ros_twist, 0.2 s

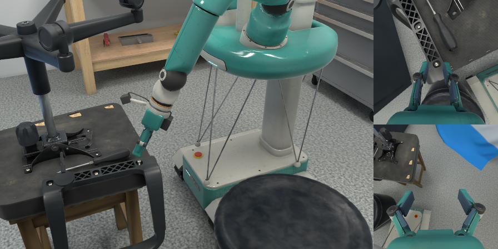R 458 -298 907, 65 12 -75, 19 -98 1, 96. L 577 338 647, 43 -8 -90, -52 -83 -18, 34. Camera 794 1208 1284, -32 -78 -53, -92 39 -1

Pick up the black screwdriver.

right_twist: {linear: {x: 0.000, y: 0.000, z: 0.000}, angular: {x: 0.00, y: 0.00, z: 0.00}}
right_gripper: {position: 0.096}
left_twist: {linear: {x: -0.013, y: -0.020, z: 0.018}, angular: {x: 0.30, y: -0.15, z: 0.06}}
left_gripper: {position: 0.044}
